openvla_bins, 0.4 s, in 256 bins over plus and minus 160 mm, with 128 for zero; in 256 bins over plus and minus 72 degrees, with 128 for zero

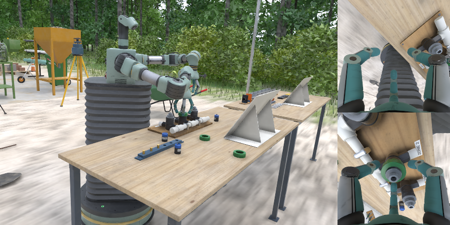R 89 -2 1650, -6 97 24, 5 -24 97, 71, tips 0 -43 146, 38 22 147, -38 22 147. L 159 -146 1882, -6 97 24, 64 22 -74, 70, tips 0 43 146, 37 -21 146, -37 -21 146. Base. Camera 484, 6 -97 -24

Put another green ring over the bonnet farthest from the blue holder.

130 100 121 128 128 128 126 128 128 128 128 128 128 128 128 128 128 128 128 128 128 128 125 128 128 128 128 128 128 128 128 128 128 128 128
